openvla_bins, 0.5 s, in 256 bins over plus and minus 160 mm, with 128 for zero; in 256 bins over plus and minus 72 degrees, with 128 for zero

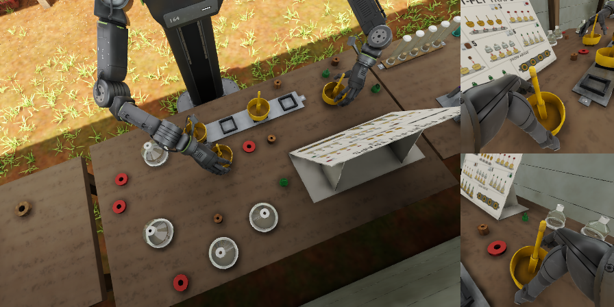R -34 7 848, 46 3 89, 62 71 -34, 81, tips 13 -17 100, 18 80 107, 3 95 103, -11 95 99, -24 91 84. L 392 -232 909, -42 31 85, 7 -93 37, 81, tips 13 17 100, 17 -80 107, 3 -94 103, -11 -95 99, -24 -88 86. Base. Camera 841, -8 -38 -92

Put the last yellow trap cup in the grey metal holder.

130 130 135 128 128 128 255 128 128 127 128 131 128 128 121 129 128 122 129 127 126 129 127 130 136 128 128 128 255 128 129 128 128 125 128 128 135 129 128 134 129 128 131 130 128 128 128
